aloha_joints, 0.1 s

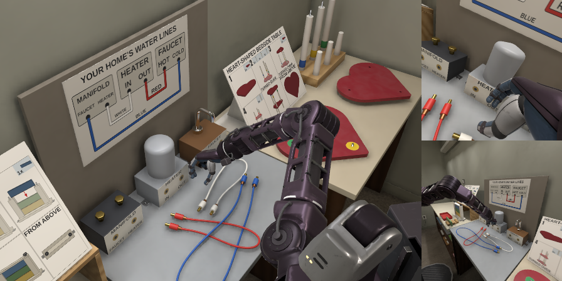R joints 55 124 -106 91 11 17 113, 187 -620 111, 28 18 -94, 73 -68 8, 33, tips 13 16 105, 20 62 105, 5 62 105, -8 34 56, -17 33 50. Torso joints 589. Base. Camera 300 303 1056, -12 -75 -65, -99 15 0
[0.966, 2.166, -1.850, 1.595, 0.201, 0.296, 1.975, 0.41, 0.013, 0.016, 0.105, 0.020, 0.062, 0.105, 0.005, 0.062, 0.105, -0.008, 0.034, 0.056, -0.017, 0.033, 0.050, 0.589, 0.000, 0.000, 0.000]

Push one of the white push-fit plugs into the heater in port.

[0.958, 2.106, -1.894, 1.444, 0.090, 0.436, 1.984, 0.41, 0.013, 0.016, 0.105, 0.020, 0.061, 0.105, 0.005, 0.062, 0.105, -0.008, 0.034, 0.056, -0.017, 0.033, 0.050, 0.590, 0.000, 0.000, 0.000]
